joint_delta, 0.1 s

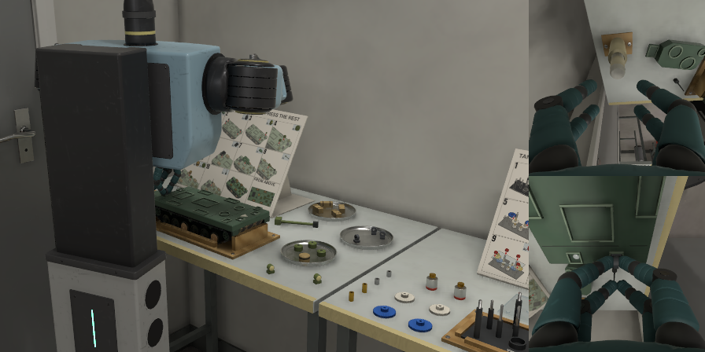R joints 81 -10 -106 82 -102 64 113, 362 174 877, 7 19 -98, -95 30 -1, 2, tips 18 -10 131, 19 9 130, -19 7 132, -19 -7 132. L joints 79 44 -84 62 -98 99 -95, 531 366 937, -24 10 -97, -39 -92 0, 48, tips 19 32 131, 19 -32 131, -19 -32 131, -19 31 131. Torso joints 736. Base. Camera -1081 -774 1449, 87 39 -30, 41 -91 0

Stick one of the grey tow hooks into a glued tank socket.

R501504500504500500500508t500495500i500505500m500504500r500496500 L500499500498500500499501t500500500i500500501m500500500r500500500
